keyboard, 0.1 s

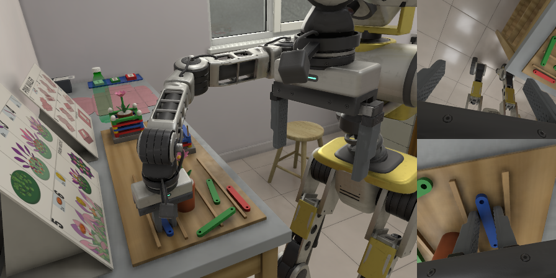R -125 444 517, -9 98 18, -90 0 -44, 21. L 128 203 358, 0 100 0, -62 0 78, 110. Base. Camera 1355, -3 43 90, 100 7 0

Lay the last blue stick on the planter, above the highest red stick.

R> x10
